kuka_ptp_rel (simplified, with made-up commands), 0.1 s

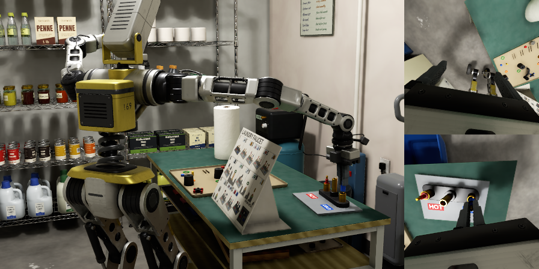R joints 87 86 -121 47 -65 62 -10, 274 -727 98, 6 -4 -100, -57 -82 0, 8. L joints 125 38 -112 71 -65 99 -149, 511 264 410, 0 0 -100, 2 -100 0, 110. Torso joints 390. Base. Camera -1357 -988 581, 88 43 -19, 44 -90 -2

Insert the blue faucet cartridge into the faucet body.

R: PTP_REL {A1 -0.26, A2 -0.16, A3 -0.10, A4 -0.23, A5 0.38, A6 -0.15, A7 -0.19}
R: GRIP(0.1)
